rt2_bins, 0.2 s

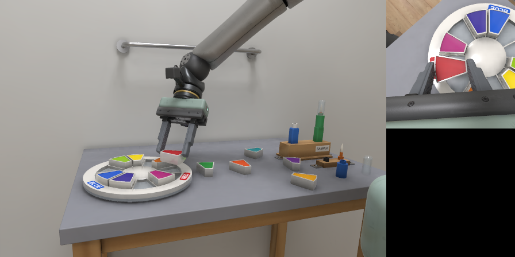R 484 321 852, -45 35 -82, 62 79 0, 50. Camera -70 452 1009, 94 -30 -19, -30 -95 2

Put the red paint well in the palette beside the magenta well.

0 124 134 124 128 128 149 163
